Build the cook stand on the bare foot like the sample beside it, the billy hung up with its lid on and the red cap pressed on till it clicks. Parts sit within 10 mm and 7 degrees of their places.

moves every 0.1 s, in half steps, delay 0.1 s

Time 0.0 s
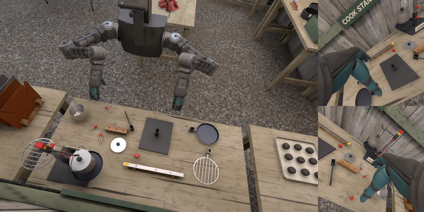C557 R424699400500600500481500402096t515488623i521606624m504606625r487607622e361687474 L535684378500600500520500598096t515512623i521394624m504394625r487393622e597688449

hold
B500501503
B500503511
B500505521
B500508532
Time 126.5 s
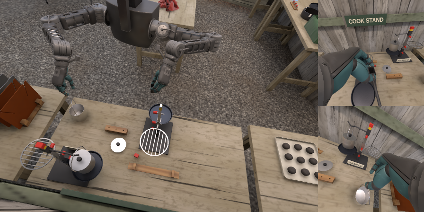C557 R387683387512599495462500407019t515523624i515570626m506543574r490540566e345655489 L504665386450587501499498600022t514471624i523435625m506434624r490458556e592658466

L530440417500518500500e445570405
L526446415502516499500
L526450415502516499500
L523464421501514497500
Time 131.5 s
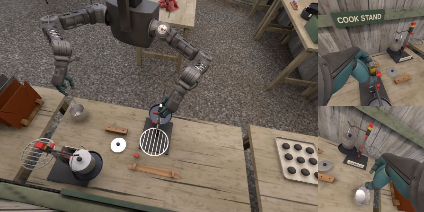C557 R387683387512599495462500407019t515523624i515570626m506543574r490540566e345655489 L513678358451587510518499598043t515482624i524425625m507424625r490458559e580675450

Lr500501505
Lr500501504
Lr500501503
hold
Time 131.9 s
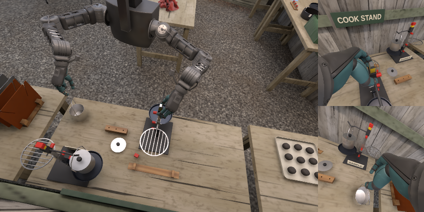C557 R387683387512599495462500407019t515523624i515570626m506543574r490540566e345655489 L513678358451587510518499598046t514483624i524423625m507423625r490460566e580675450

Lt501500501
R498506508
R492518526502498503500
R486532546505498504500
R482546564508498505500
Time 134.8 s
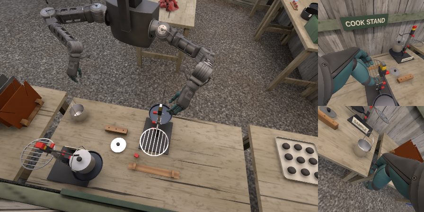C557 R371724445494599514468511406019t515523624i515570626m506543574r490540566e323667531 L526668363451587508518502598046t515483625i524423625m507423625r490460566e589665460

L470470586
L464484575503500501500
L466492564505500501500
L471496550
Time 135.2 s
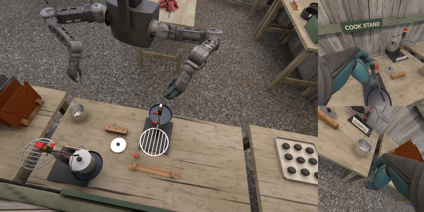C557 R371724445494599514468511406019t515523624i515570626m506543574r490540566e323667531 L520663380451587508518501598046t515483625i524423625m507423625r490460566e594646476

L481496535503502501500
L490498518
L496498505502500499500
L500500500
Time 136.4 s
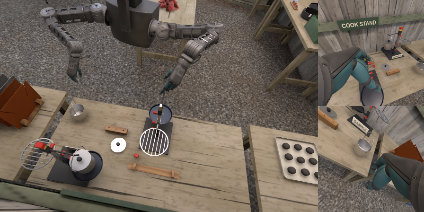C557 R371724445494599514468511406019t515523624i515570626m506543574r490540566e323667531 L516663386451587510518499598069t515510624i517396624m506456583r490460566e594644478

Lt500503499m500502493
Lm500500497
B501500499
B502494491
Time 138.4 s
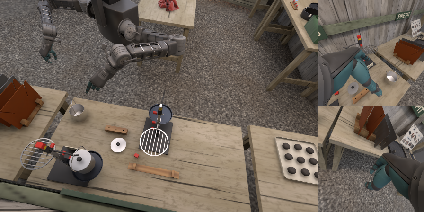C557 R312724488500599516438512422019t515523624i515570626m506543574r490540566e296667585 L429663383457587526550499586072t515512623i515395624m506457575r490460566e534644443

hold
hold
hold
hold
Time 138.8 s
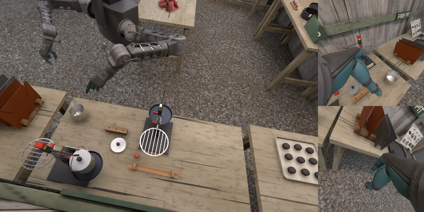C557 R312724488500599516438512422019t515523624i515570626m506543574r490540566e296667585 L429663383457587526550499586072t515512623i515395624m506457575r490460566e534644443

hold
L479486489497498507500t500491501i500505501
L458472476491496512500t500483502i500512502
L451470469490496515500t500484501i500512501
L455472468491494517500t500487500i500506499
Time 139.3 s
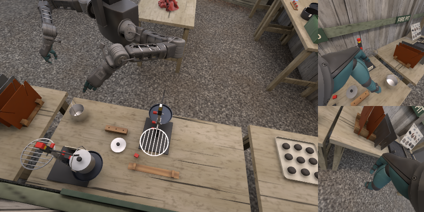C557 R312724488500599516438512422019t515523624i515570626m506543574r490540566e296667585 L423659380452585522549505587053t515500625i515407627m506457575r490460566e530651436

L460476468491492517500t500488500e450610439
L462482460492488521500t500487500i500506499e446598453
L459488447492482526500t500495500i500510500
L476510440495474526500t500498500i500511500
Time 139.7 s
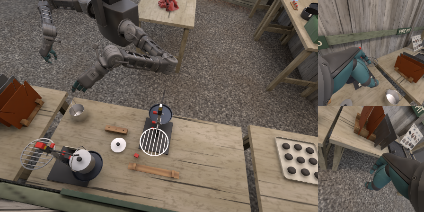C557 R312724488499599516438512422019t515523624i515570626m506543574r490540566e296667585 L414653371439578513540517590034t515485625i515414626m506457575r490460566e519671426

L497528441497472525500t500498500i500505500e522498517
L514542450500474519500t500498500i500505500e520516518
L521548464502476515500t500502500i500501500e504558514
L523550472503478512500t501493499i501511499m500500499r500500499e492586514
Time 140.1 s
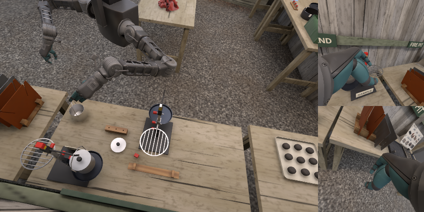C557 R313724488500599516438512422019t515523624i515570626m506543574r490540566e296667585 L413660359426567498519523595028t515483625i515423626m506457575r490460566e522676429

L530558475503478510500t500498499i500504499r499500500e492588521
L541574475505474509500t500499500i500499500m500499500r500500501
L553590475508470509500m500500501r500500501
L556596480509470507500
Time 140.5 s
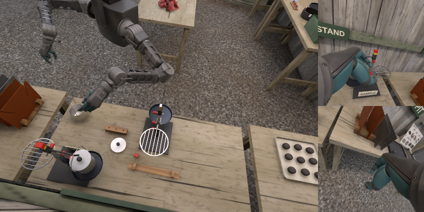C557 R312724488500599515438512422019t515523624i515570626m506543574r490540566e296667585 L421673353422561486499521598025t516481624i515426625m506456574r490460566e521696436

L555596486508472505500
L554596489508474505500
L555596490509476504500e501556556
L556596492508476502500e501546556
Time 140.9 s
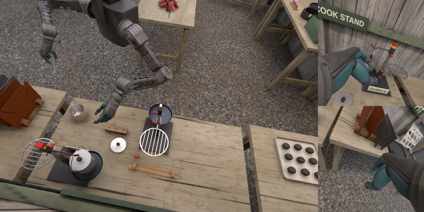C557 R312724488500599516438512422019t515523624i515570626m506543574r490540566e296667585 L433694349423559474478514597026t515482624i515425626m506457575r490460566e520711448

L559594493508476502500
L558596496510476501500
L555596495510476501500
L555594495508476502500
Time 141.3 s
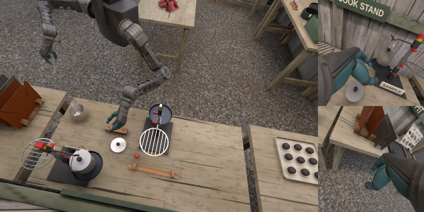C557 R312724488500599516438512422019t515523624i515570626m506543574r490540566e296667585 L446715347428560465461507592026t515482624i515425626m506457575r490460566e518721460

L552594494507478500500e485530541
L544596492507480500500e485526533
L532596490507484500500
L513592490504490500500
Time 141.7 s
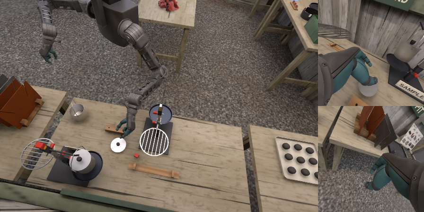C557 R312724488500599516438512422019t515523624i515570626m506543574r490540566e296667585 L457736345433561457447501585026t515482624i515425626m506457575r490460566e514727468

L499580491
L493562492500498500500
L492542495
L495520496
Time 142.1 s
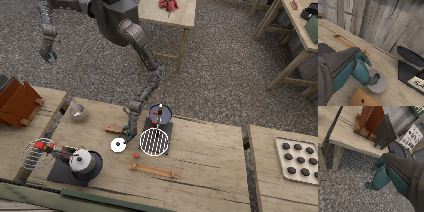C557 R312724488500599516438512422019t515523624i515570626m506543574r490540566e296667585 L457752344435562456444500583026t515482624i515425626m506457575r490460566e509731470

L499506498
hold
hold
L484510493501500502500
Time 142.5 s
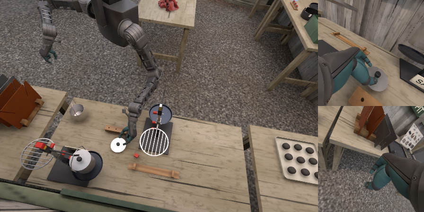C557 R312724488500599516438512422019t515523624i515570626m506543574r490540566e296667585 L456753343435562456444500583026t515482624i515425626m506457575r490460566e508731470

L470522485499500503500
L466524483e470510485
L472520484e477506486
L485512490e485504490
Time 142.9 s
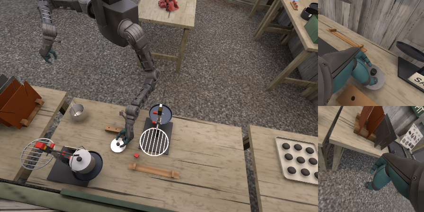C557 R312724488499599516438512422019t515523624i515570626m506543574r490540566e296667585 L450758340434561456444500583026t515482624i515425626m506457575r490460566e503733466

Le493502497
hold
hold
Lt500494500i500505500
hold
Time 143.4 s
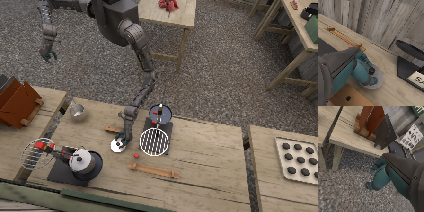C557 R312724488500599516438512422019t515523624i515570626m506543574r490540566e296667585 L450758339434561455444500583024t515480624i515426626m506457575r490460566e502734466

Lt500495500i500505500
Lt499496500i499505500
Lt499496500i499505500
Lt500496500i500506500
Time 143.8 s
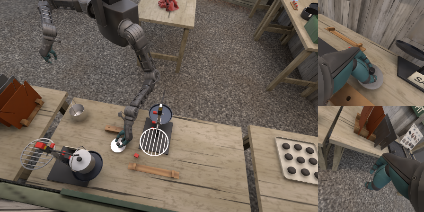C557 R312724488500599516438512422019t515523624i515570626m506543574r490540566e296667585 L450758339434561455444500583014t515474624i515432626m506457575r490460566e502734466

Lt500496500i500506500
Lt500496500i501506500
Lt500496500i501507500
Lt500497499i501505499r500500499
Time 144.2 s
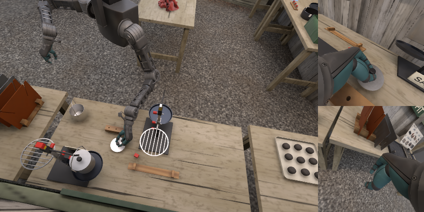C557 R312724488500599516438512422019t515523624i515570626m506543574r490540566e296667585 L450758339434561455444500583009t515471625i516438626m506457575r490460566e502734466

Lt501490497i502510496m500500497r500500497
Lt501483495i502516494
Lt501482495i502516494m500500497r500500497
Lt502482494i503517494m500500497r500500497
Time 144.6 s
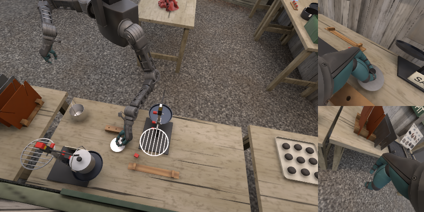C557 R312724488500599516438512422019t515523624i515570626m506543574r490540566e296667585 L450758339434561456444500583007t515470624i515439625m506456572r490460563e502734466

Li503517494m500500497r500500497
Lm500500497r500500497
Lt502483495m500500497r500499497
L501496502
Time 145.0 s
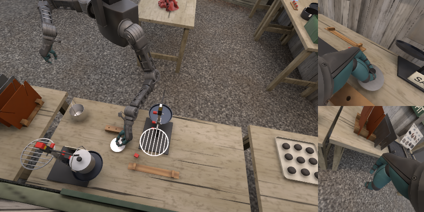C557 R312724488500599516438512422019t515523624i515570626m506543574r490540566e296667585 L450758339434561456444500583007t515470624i516439625m506456568r490459559e502734466

L508476509m500500497r500499497
L512454521
L494442536503500498500m500500497r500499498
L469438549504500495500e506502517
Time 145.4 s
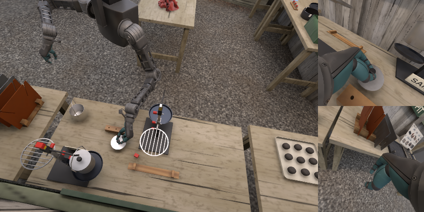C557 R313724488500599516438512422019t515523624i515570626m506543574r490540566e296667585 L450750344435562456444500583007t515470624i516439625m507456565r490458556e505733469

L443442557503500493500e490508515
L430450563505500492500m500499499r500499500e478514511
L426454563505500492500e473514505
L426456563505500492500e469514500
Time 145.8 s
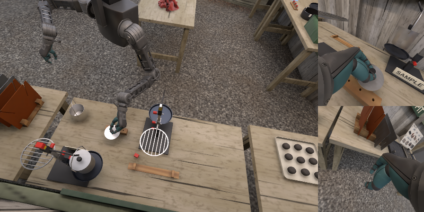C557 R312724488500599516438512422019t515523624i515570626m506543574r490540566e296667585 L437739357438566458444500583007t515470624i516439625m507455563r490457556e501735471

L428458566504500495500e464514503
L428462571502498496500e462516506
L431468576501496497500e459516513
L433476580500494500500e457518521
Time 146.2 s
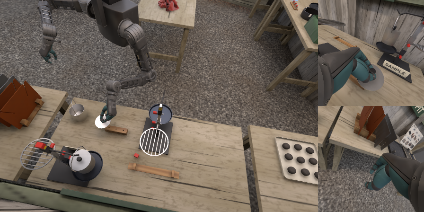C557 R312724488500599516438512422019t515523624i515570626m506543574r490540566e296667585 L422731373441569458442501581008t515470624i516439625m507455563r490457556e493739473

L436486585498492504500e459518536
L440494590495488508500e463516550
L443500592493486509500e479510543
L443506588493488509500e491504524
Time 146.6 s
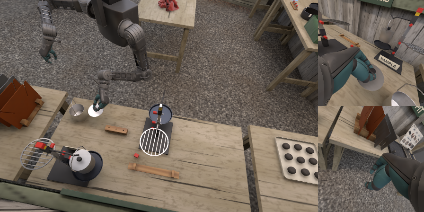C557 R312724488499599516438512422019t515523624i515570626m506543574r490540566e296667585 L408729392443565450435500576008t515470624i516439625m507455563r490457556e485742481

L439514562495490508500e490502492
L437518531496494505500e475502478
L445518502498496504500e467504480
L458516492
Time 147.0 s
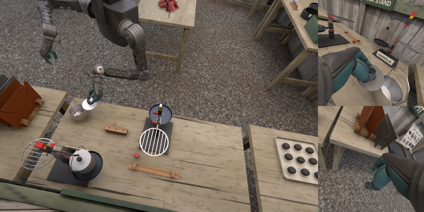C557 R312724488500599516438512422019t515523624i515570626m506543574r490540566e296667585 L396732400443561445430500572008t515470624i516439625m507455563r490457556e481743479

L478510494
hold
L502500499
hold
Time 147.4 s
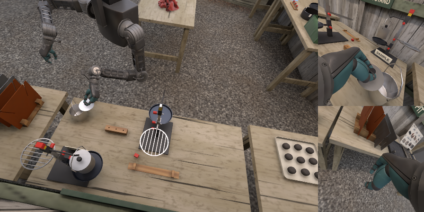C557 R312724488500599516438512422019t515523624i515570626m506543574r490540566e296667585 L393733399443561445430500572008t515470624i516439625m507455563r490457556e478743478

hold
Lt503483494
L491500496e496498486
L472502489e487494463
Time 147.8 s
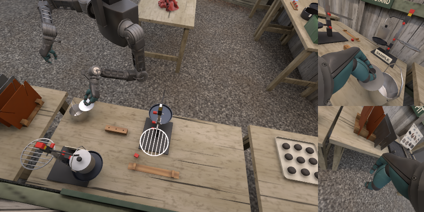C557 R312724488500599516438512422019t515523624i515570626m506543574r490540566e296667585 L392733399443561445430500572007t516470624i516439625m507455563r490457556e478743477

L459504482e474494457
L455504480502500499500e464496470
L455504483e462494471
L455504483e467490461
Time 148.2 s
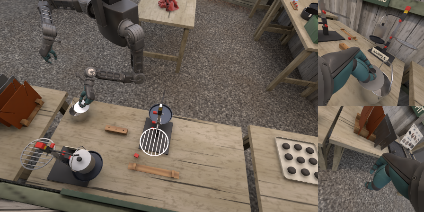C557 R312724488499599516438512422019t515523624i515570626m506543574r490540566e296667585 L383734395443562445430499572007t516470624i516439625m507455563r490457556e471741470

L460508484e476490463
L470512485
L481516492
L493516500
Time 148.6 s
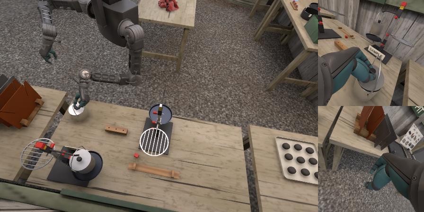C557 R312724488500599516438512422019t515523624i515570626m506543574r490540566e296667585 L376736392443562445430500572007t516470624i516439625m507455563r490457556e466740465

L498514501
L502514499
L500510500
hold
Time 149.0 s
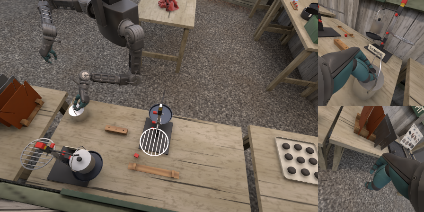C557 R312724487500599515438512422019t515523624i515570626m506543574r490540566e296667585 L376739392443561445430500572008t516470624i516439625m507455563r490457556e467740465

hold
L501504502
hold
L500500500500500500500
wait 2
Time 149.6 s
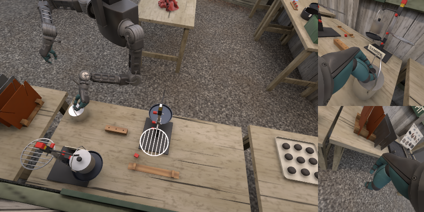C557 R312724488500599516438512422019t515523624i515570626m506543574r490540566e296667585 L376739392443561445430500572008t516470624i516439625m507455563r490457556e467740465

hold
Lt501490498i501510497
Lt500498500i500502500
Lt500502500i500498500
Lt500503500i500496500
Lt500507500i500491500m500500502r500501502
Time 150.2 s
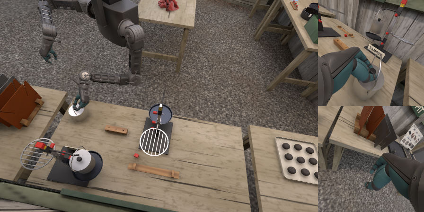C557 R312724488500599516438512422019t515523624i515570626m506543574r490540566e296667585 L376739392443561445430500572011t516472624i516437626m507455563r490457556e467740465

Lt500512500i500487500r500501505
Lt499507500i499491500m500502507r500503506
Lm500502508r500502506
Lm500500507r500501505
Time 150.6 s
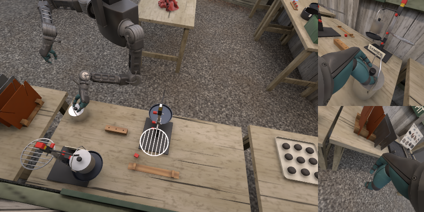C557 R312724488500599516438512422019t515523624i515570626m506543574r490540566e296667585 L376739392443561445430500572025t515481624i515425626m507457568r490459562e467740465

hold
Lm500499502
Lr500500501
hold
hold
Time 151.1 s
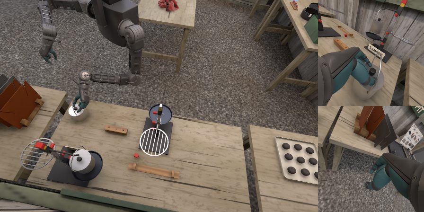C557 R312724488500599516438512422019t515523624i515570626m506543574r490540566e296667585 L376739392443561445430500572026t515481624i515425626m507456574r490460566e467740465

L524490509502500499500
L545480517
L559476521
L560476522
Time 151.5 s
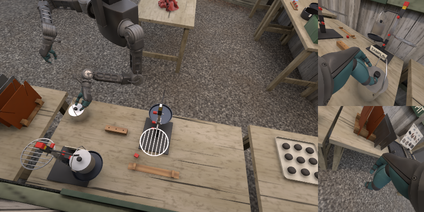C557 R312724488500599516438512422019t515523624i515570626m506543574r490540566e296667585 L384735395443562446431499572026t515481624i515425626m507456574r490460566e473741468

L551478519e548498506
L539484514
L520490507
hold
